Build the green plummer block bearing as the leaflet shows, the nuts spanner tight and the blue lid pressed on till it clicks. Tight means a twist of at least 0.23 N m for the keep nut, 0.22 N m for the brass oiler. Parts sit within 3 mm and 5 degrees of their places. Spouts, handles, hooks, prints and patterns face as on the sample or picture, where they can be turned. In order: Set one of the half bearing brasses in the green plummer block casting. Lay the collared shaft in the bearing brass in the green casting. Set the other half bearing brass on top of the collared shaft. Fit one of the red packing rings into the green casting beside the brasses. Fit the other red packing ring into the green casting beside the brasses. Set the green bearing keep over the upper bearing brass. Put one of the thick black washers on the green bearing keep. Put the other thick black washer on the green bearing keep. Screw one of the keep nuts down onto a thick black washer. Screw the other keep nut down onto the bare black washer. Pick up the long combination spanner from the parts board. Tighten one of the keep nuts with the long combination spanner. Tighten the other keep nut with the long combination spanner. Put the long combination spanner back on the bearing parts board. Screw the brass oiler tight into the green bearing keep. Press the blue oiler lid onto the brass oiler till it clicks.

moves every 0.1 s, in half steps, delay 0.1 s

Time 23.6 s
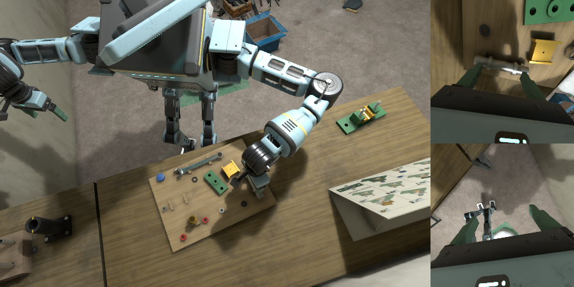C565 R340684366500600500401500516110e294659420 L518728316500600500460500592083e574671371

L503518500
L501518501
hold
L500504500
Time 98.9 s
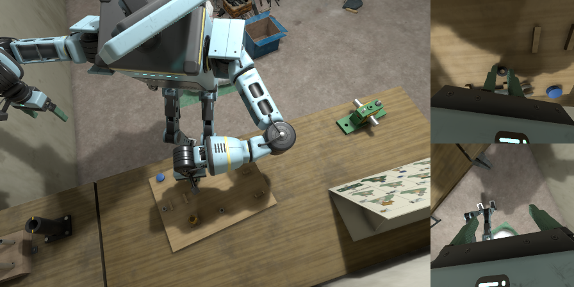C565 R340684366500600500401500516110e294659421 L461740322500600500400500490023e537687339

L504428501
L516408503500496500500e511448497
L553424507500484500500
L593454510500472500500
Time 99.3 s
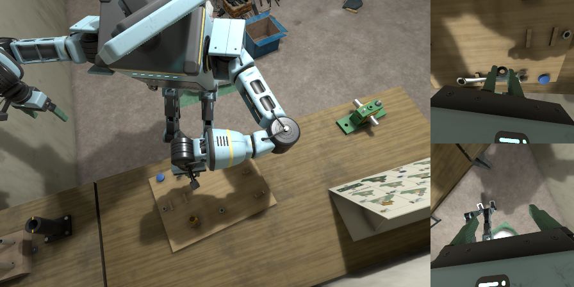C565 R339685366500600500401500516110e294659421 L464723322500600499401500488023e538680338

L617478513501464501500
L624490514500462500500
L624494514501462499500
L623496515501462499500
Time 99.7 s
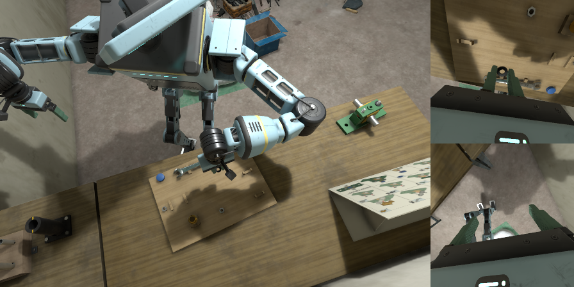C565 R340684366500600500401500516110e294659421 L489719324500600499408499462023e558676352

L620496518500462500500
L622494525500462500500
L621494530501462499500
L618494533501462499500
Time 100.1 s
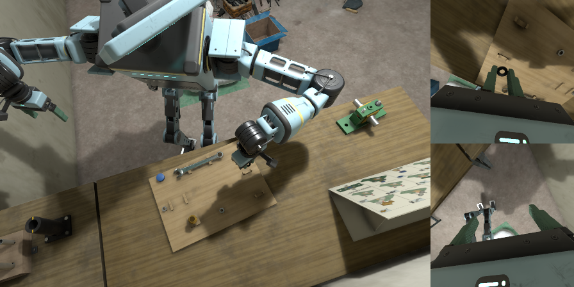C565 R340684366500600500401500516110e294659421 L516718329499600500423499437023e575672375

L617494537500460500500
L614494543500460500500
L613494547501462499500e515476615
L613494550501462499500e505482609
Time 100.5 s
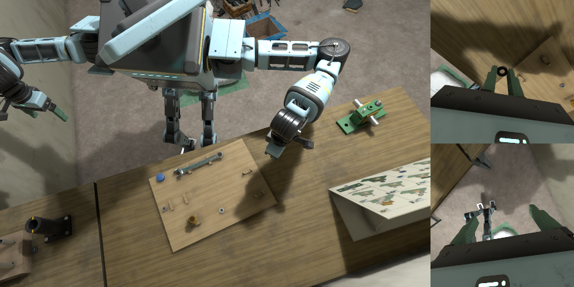C565 R340684366500600500401500516110e294659421 L542716337499600500445500417023e583666400

L611494553500462500500e498486608
L608496556500462500500e490484596
L608494556500462500500e487488584
L611494556501462499500
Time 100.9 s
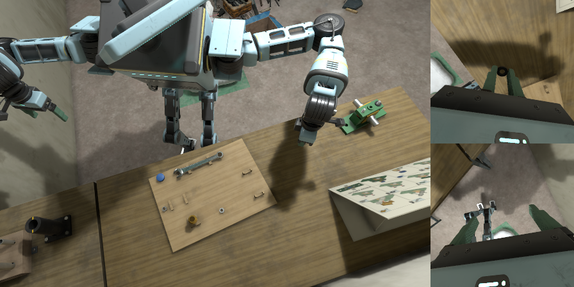C565 R340684366500600500401500516110e294659421 L567715349499600500471500404023e583662423

L611494556500462497500
L608494556501462499500
L609494554500462500500e487500539
L611494556500460500500
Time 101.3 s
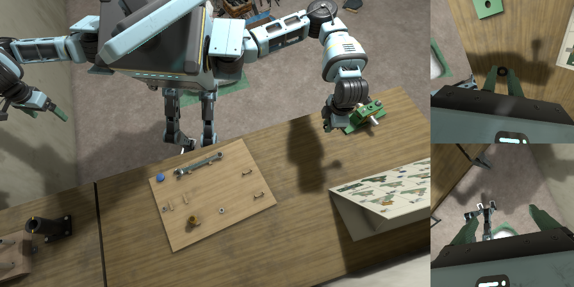C565 R340684366500600500401500516110e294659421 L591714361500600500500500400023e579659438

L611494556500460500500
L611494556501462499500
L604494552500464497500e501502499
L595496547500468497500
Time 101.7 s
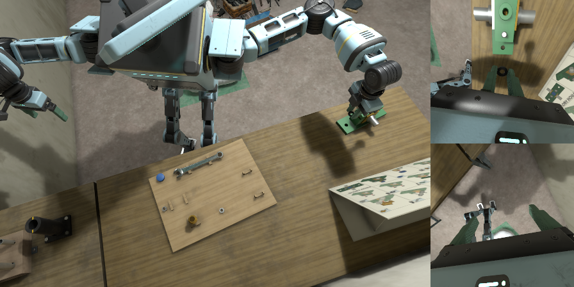C565 R340684366500600500401500516110e294659421 L615713374499600500529500404023e578659442

L567510533500478500500
L535522515500488500500
L513516503
hold
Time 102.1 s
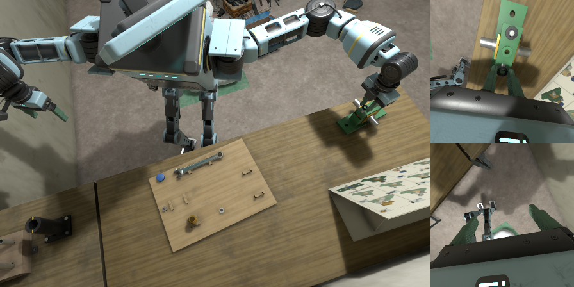C565 R340684366500600500401500516110e294659421 L628715380500600500543500410023e578660441

hold
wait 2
L499502499
L500506497
L501510499500498500500
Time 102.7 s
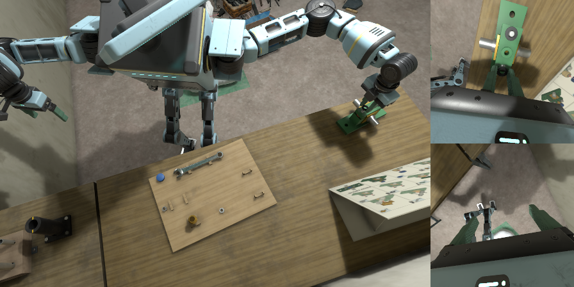C565 R340684366500600500401500516110e294659421 L628716380500600500543500410023e578660441

L501512499
L500512500500500500500
L500510500
L500510500
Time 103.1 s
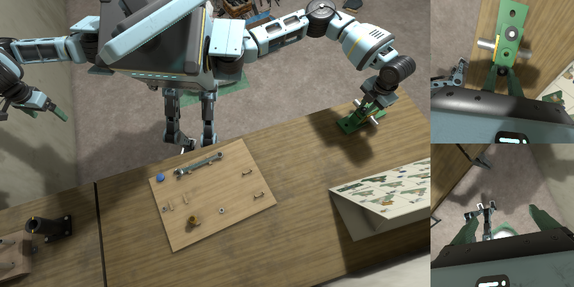C565 R340684366500600500401500516110e294659421 L628718380500600500543500410023e578661440

L500510500
L500512500
L500512500
L500508500
